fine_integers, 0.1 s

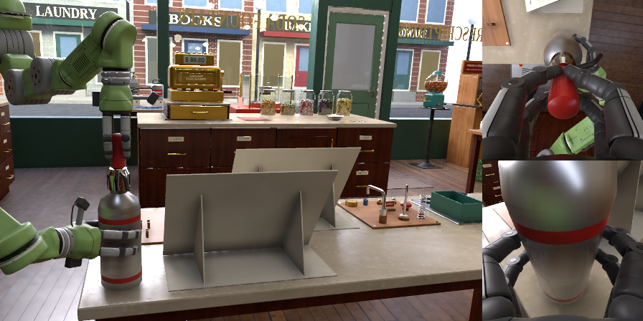R 498 -222 110, 49 84 -25, 86 -50 0, 86, tips 18 -52 147, 18 50 147, -18 49 147, -18 -52 147. L 501 -214 304, 0 0 -100, 19 -98 0, 0, tips 19 8 144, 18 -8 145, -18 -11 145, -18 12 145. Base. Camera 737 -1151 493, 4 98 -21, 100 -3 3
49773,-22156,11002,-18127,-10391,-14056,8638,1828,-5226,14722,1842,5012,14701,-1842,4901,14706,-1842,-5167,14702,50133,-21382,30402,-31249,-3047,-8,9,1882,844,14424,1842,-765,14469,-1842,-1068,14469,-1842,1199,14517,0,0,0

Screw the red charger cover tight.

49816,-22089,10959,-18106,-10412,-14077,7140,1810,-2927,14618,1942,1106,14101,-1742,1198,14102,-1742,-871,14097,50112,-21380,30405,-31207,3380,5,0,1801,105,14065,1842,731,13767,-1842,320,13788,-1842,-394,13817,2,-12,1
